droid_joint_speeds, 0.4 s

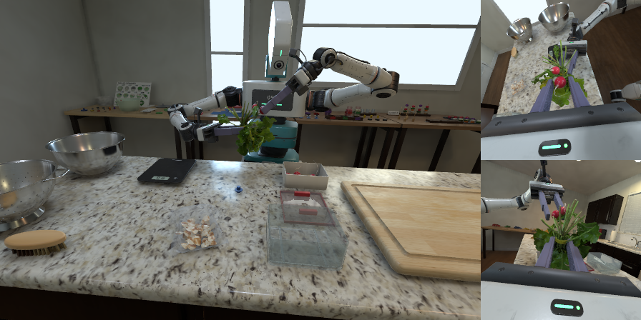R joints 60 57 -71 100 3 41 -107, 493 -57 186, 16 97 17, 99 -17 0, 31. L joints 114 44 -87 103 120 -58 157, 479 17 260, 24 -70 -67, -97 -17 -17, 39. Torso joints 342. Base. Camera 1276 136 391, -90 -23 -38, -26 97 2

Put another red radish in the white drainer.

[0.00, 0.00, 0.00, 0.00, 0.00, 0.00, 0.00, 0.80, 0.00, -0.02, 0.00, -0.02, 0.00, -0.01, 0.00, 0.76, 0.000, 0.000, 0.000, 0.000]
